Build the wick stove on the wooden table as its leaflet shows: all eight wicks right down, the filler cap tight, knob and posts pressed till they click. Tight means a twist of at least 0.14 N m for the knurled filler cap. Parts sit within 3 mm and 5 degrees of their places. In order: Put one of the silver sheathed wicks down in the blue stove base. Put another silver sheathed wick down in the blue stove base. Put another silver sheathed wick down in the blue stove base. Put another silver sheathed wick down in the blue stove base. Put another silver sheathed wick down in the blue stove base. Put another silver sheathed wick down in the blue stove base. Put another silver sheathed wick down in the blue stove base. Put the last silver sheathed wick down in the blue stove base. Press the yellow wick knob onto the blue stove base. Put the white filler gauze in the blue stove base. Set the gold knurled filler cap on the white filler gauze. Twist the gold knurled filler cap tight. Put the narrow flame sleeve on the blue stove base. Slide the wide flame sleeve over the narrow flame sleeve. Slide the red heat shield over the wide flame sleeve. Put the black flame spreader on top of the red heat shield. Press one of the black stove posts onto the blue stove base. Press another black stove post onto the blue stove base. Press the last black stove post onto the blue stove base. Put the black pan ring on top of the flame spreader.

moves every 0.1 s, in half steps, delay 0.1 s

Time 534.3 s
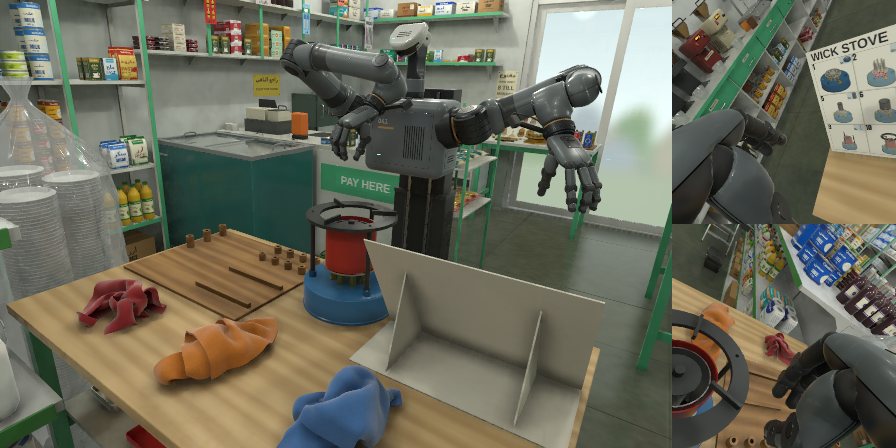C519 R511550537487599498412487454022t517527623i525566625m506565625r486566621e471489604 L623561475500600500482500598096t517513622i529394623m506393625r482393621e670503572

done
